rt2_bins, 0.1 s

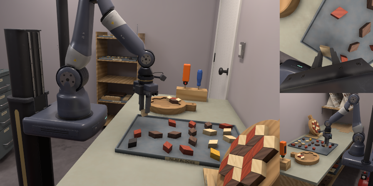R 372 38 82, 0 1 -100, 79 -62 0, 28. Base. Camera 513 -855 404, -17 95 -27, 98 19 4

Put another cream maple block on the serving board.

0 138 145 130 127 128 132 255 128 128 128
